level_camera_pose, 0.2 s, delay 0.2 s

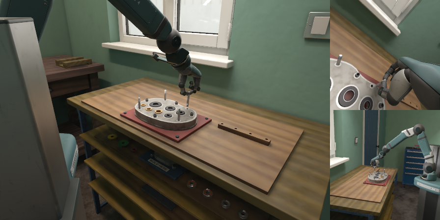R 94 279 747, 0 100 0, 80 0 60, 0, tips 18 35 106, 19 54 108, 7 45 65. Base. Camera 385, 0 41 91, 100 -1 0
R524570437500600500580500560000t500500500i500500500m500500500 B500500500

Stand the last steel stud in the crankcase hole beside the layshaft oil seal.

R524573438t500502499i501496498
